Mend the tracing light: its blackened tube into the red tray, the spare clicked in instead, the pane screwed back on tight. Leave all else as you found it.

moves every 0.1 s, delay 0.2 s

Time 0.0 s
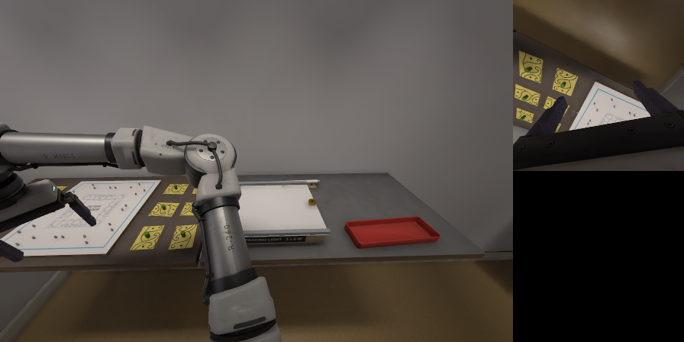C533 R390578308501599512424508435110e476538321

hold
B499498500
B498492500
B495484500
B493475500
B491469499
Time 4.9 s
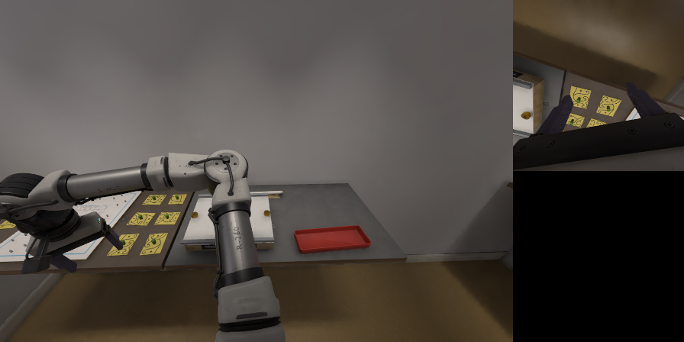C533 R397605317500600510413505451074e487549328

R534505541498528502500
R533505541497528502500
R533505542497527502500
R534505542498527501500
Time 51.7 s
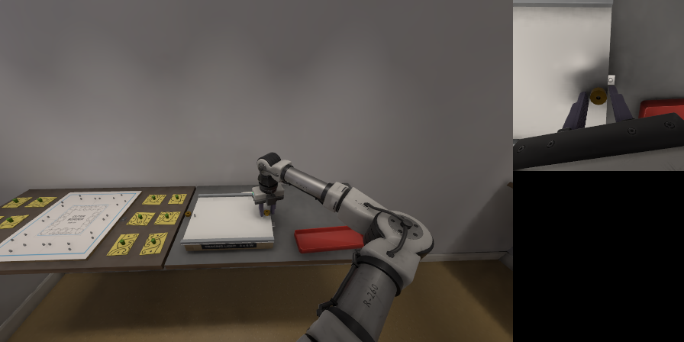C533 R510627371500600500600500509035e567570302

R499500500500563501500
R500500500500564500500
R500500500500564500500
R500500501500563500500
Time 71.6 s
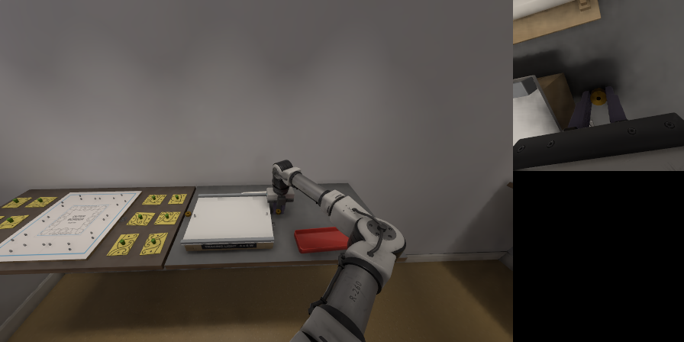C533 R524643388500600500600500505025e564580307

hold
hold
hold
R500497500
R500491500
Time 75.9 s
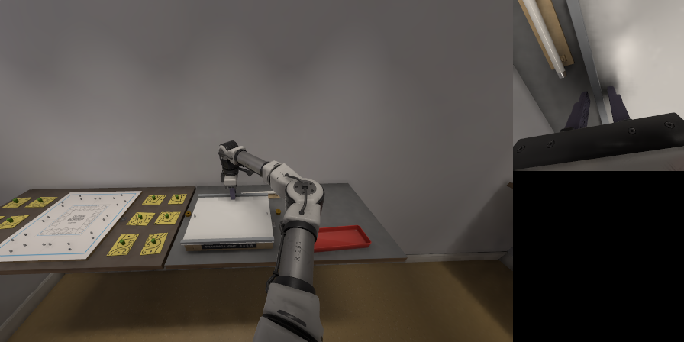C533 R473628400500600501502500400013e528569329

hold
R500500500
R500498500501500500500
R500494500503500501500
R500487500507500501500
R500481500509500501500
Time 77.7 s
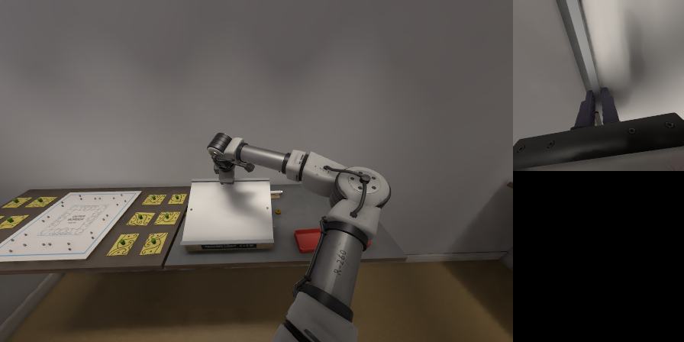C533 R473596390499583556502556417012e551549311

R501469488508500500500e509504494
R500466490506500500500e506500495
R501468492504500500500e504492493
R500473493503500500500
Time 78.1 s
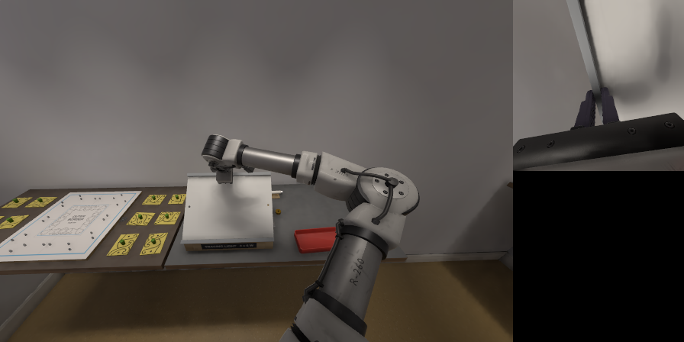C533 R473585385498574567502567426012e555548307

R500482495502500500500e501496497
R500488497e501503501
R500494499500500500500
R500497499
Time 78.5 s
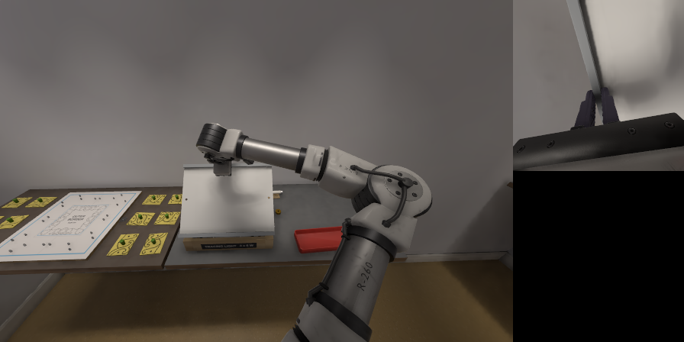C533 R473576383498571571502571429012e556547306

hold
hold
hold
hold
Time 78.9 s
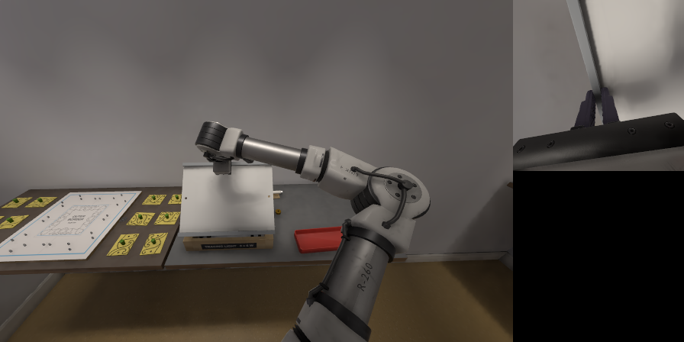C533 R473575383498570571502571430012e556547306

R505498502
R511496505500500500500
R521494510502500501500
R529492515504500501500
R537491520505500500500
R542490522505500500500
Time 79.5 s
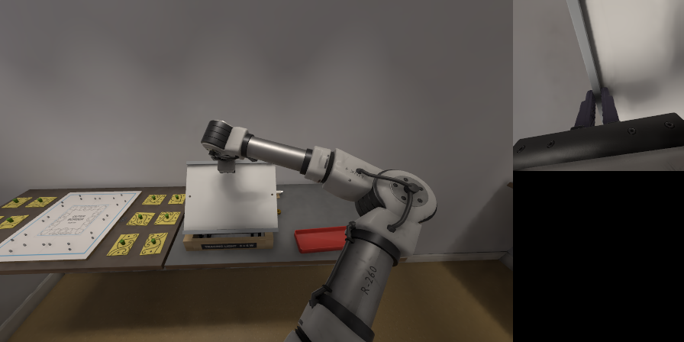C533 R479574386498568573501573432012e561549302

R545489523506500500500
R546489523506501501500
R546490523507501500500
R546490523506500500500
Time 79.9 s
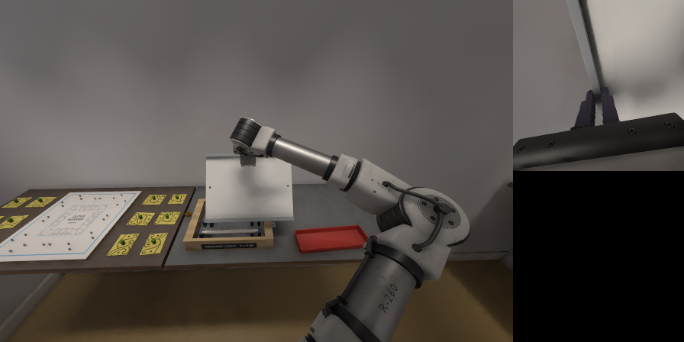C533 R496570395497561579502579439012e569554295

R546490523506500500500
R547490522506500501500
R547491522507501501500
R546492522507501501500
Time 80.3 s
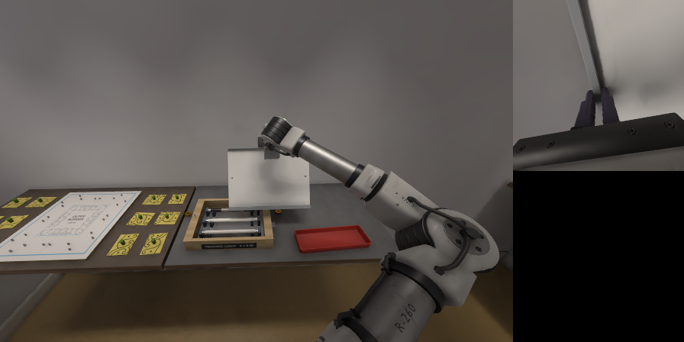C533 R516566405497553585502585447012e575560289

R546492522507500500500
R546492522506500500500
R547492522506501500500
R546493521507501501500
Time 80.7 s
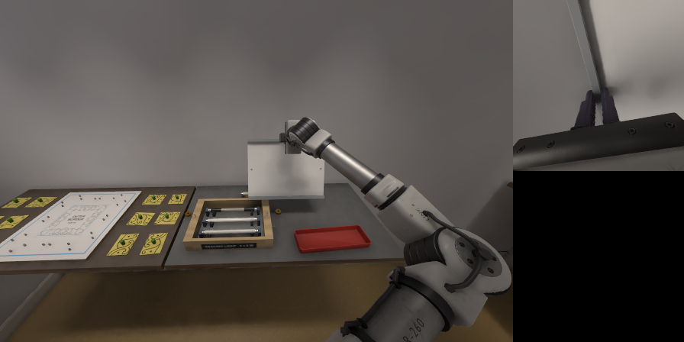C533 R535563415497543590502590457012e577566286

R546493521507500501500
R546493521507500501500
R546493522507500500500
R545495521507500500500
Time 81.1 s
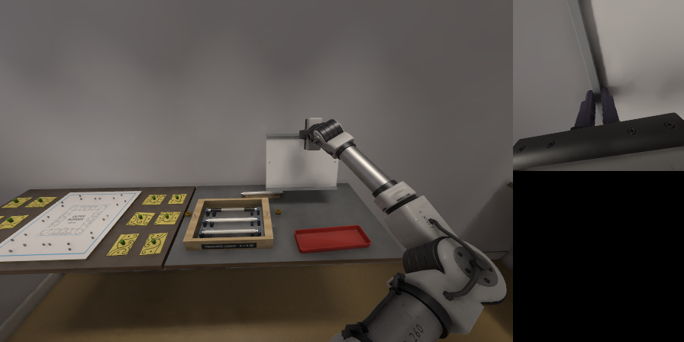C533 R555561424497534594501594466012e578570286

R543496520506500501500
R538499518505500501500
R530507516504501500500
R521517513503500500500
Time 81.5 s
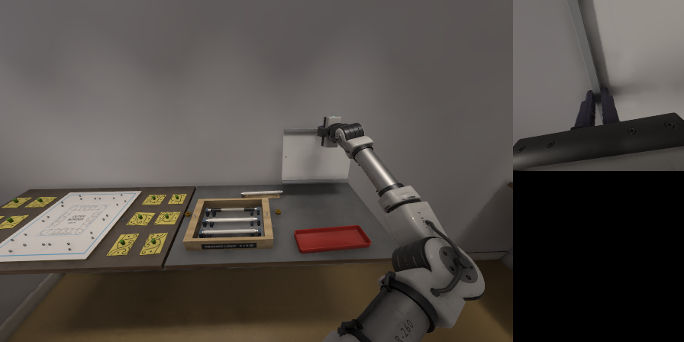C533 R573560432497525597500597475012e576575291

R512529510501500501500
R505536507499500501500
R501536504498500500500
R499530503
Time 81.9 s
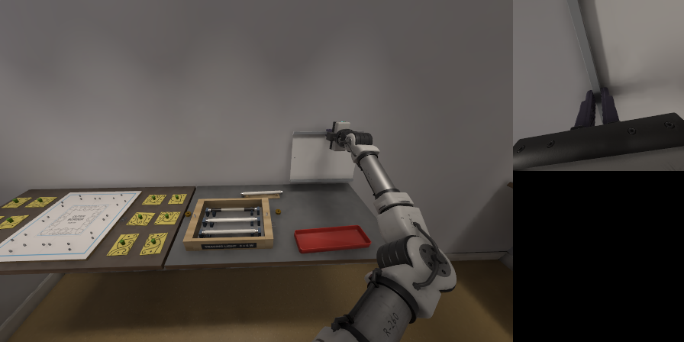C533 R582569437497521598500598479012e574581294

R499521502499500500500
R499516502498500500500
R499511502
R499509503499500500500
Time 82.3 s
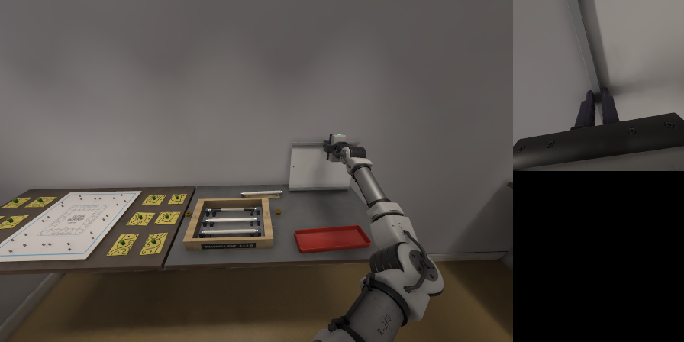C533 R582581439498523597500597477012e573586294

R500505506498500500500
R500503507496500501500
R499502507496500501500
R499502505497500501500
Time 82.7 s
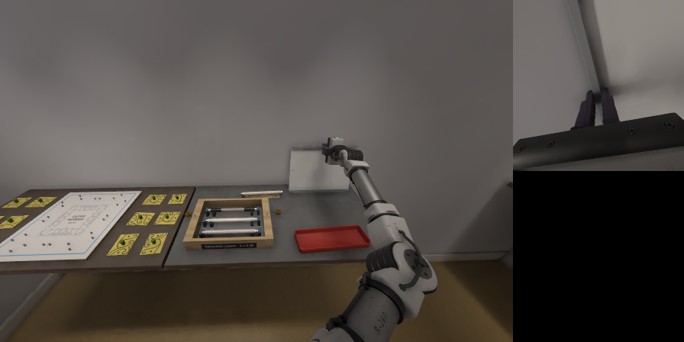C533 R582584441497527596501596473012e571586297

hold
R500501501
hold
hold
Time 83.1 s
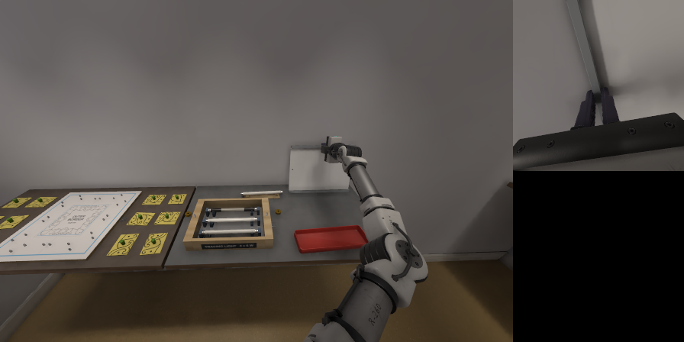C533 R582585443498529596501596471012e570584299

R500501501500500500511
hold
hold
hold
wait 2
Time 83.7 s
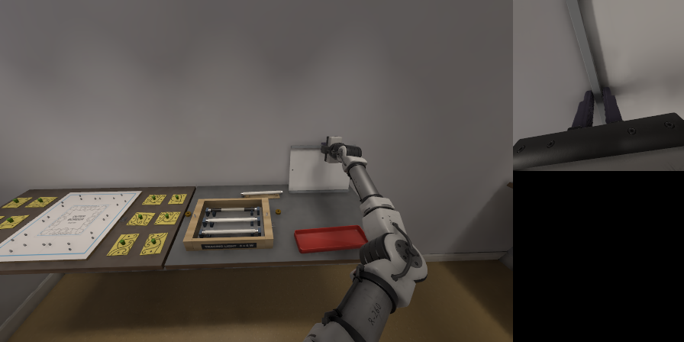C533 R582585443498529596501596471022e570585299

R500499500
R500498496
R500496489
R500494477
R498492468
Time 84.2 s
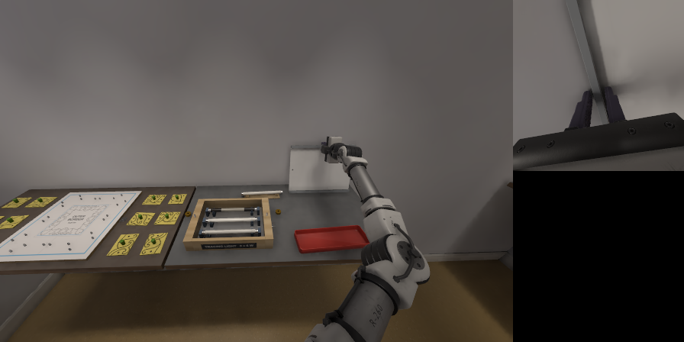C533 R582584441498529596501596471023e571585297

R491494464498500500500
R480498465496500500522
R468504467495500500500
R459509469493499500500
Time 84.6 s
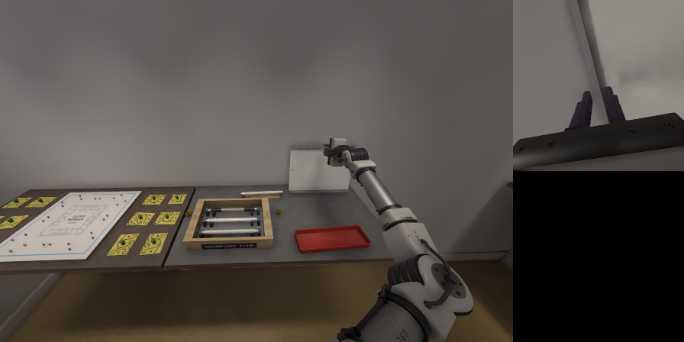C533 R578582427498531595501595469023e580584284

R454512470492499500500
R453512470492500500500
R452513470492500500500
R453512470492500500500
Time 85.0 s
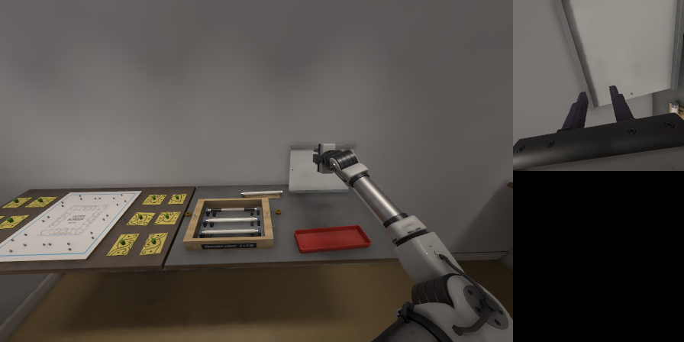C533 R558587413498542591501591458045e583583276

R453512470492499500500
R453512470492500500500
R453512470492500500500
R453512470492500500500
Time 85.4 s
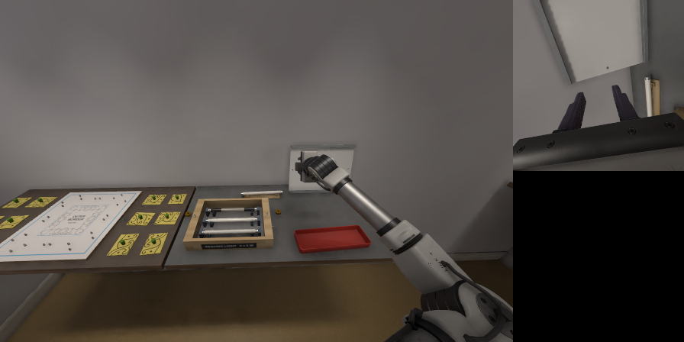C533 R539592400498551586501586449045e584582274

R454512470492499499500
R453512470492499499500
R453512470492500500500
R454512470492500500500
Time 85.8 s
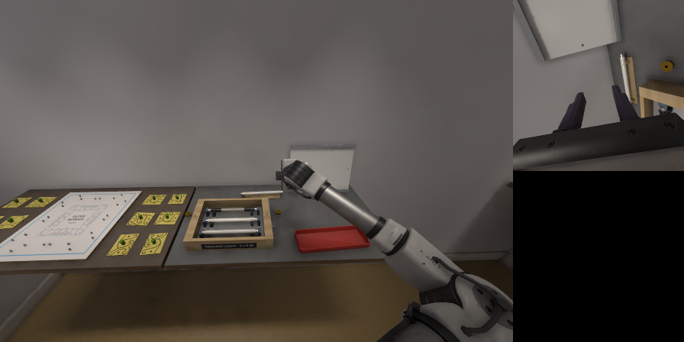C533 R519596388498560580502580440045e583579277

R454512470492500500500e489495523
R454512470492500500500e486493526
R453512470492500500500e484490528
R453512469492500500500e482491530
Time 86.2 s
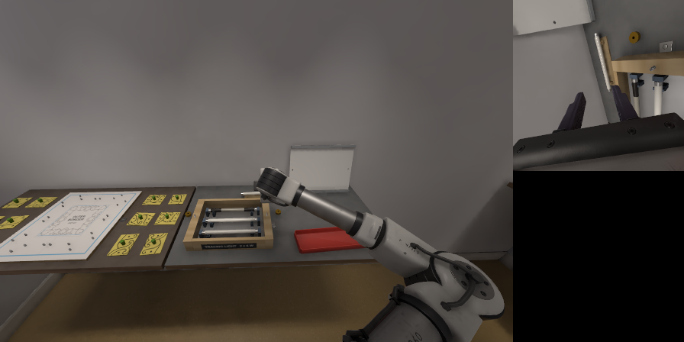C533 R503601377498568574501574432045e578576286

R453510469492500500500
R454511470492500500500
R456512471492499499500
R459511473493499500500
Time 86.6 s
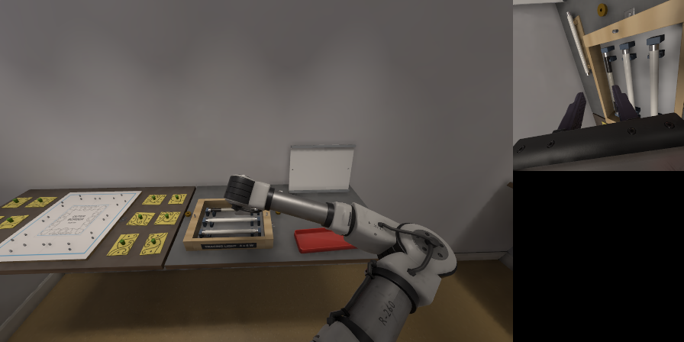C533 R483605365498575566501566425045e570572299

R466508477494500500500
R473506482495500500500
R481504488497500500500
R487503492498500500500
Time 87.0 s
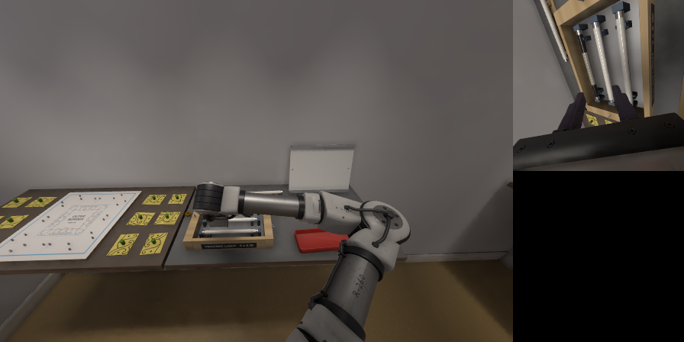C533 R469609355498581559502559419045e559569310

R494502496
hold
R500500500
hold
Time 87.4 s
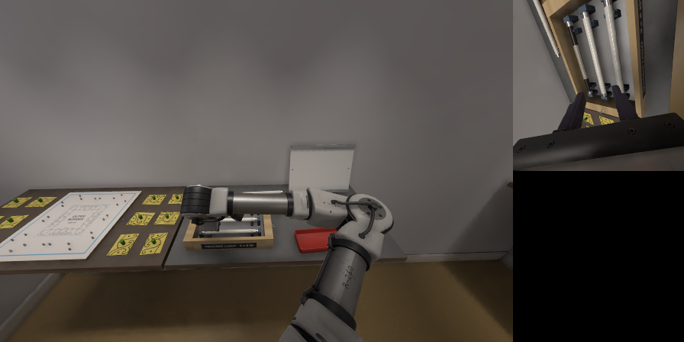C533 R465610353498582558502558418045e556569313

R500500501500500500481
R501503504
R503506509501500500500
R506511516502500500500
R508515523502500500500e507512496
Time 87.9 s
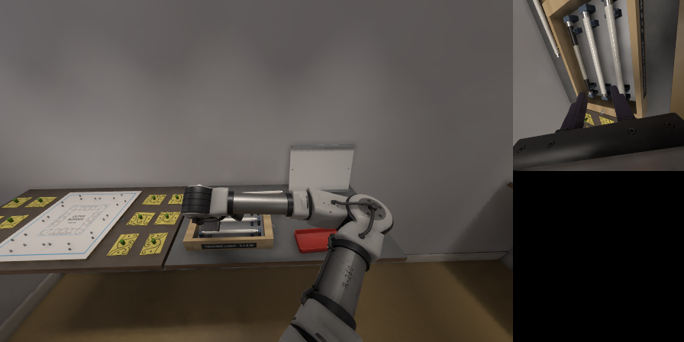C533 R466611354499581558502558419026e556569313

R510520532503500500500e507516496
R511523538504500501500e506519496
R511526539504500500500
R510527537504500500500
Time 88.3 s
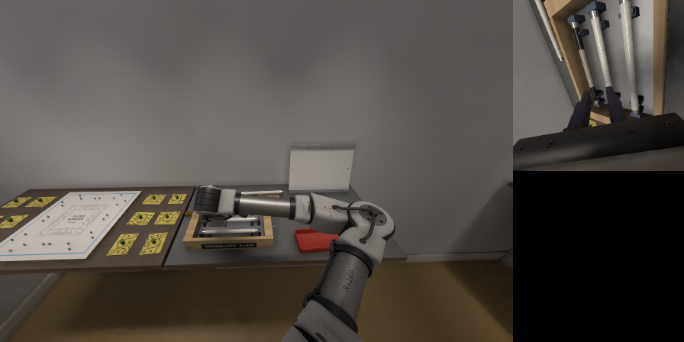C533 R470620369498579562502562421026e559576311

R506527532
R504524526
R501519519
R500516514
